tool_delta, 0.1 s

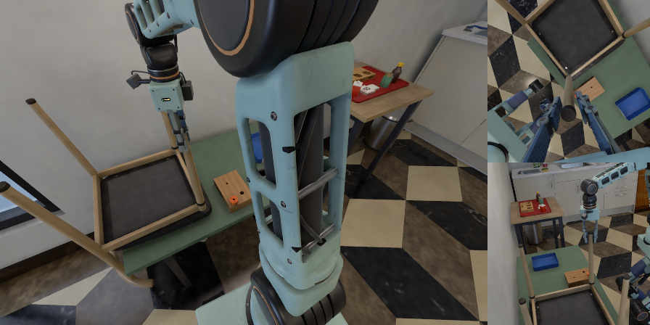R -171 376 448, 1 100 0, -10 0 99, 34. Base. Camera 794, 0 72 69, 100 0 0

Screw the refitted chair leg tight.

R499500500501500447500 B500500500
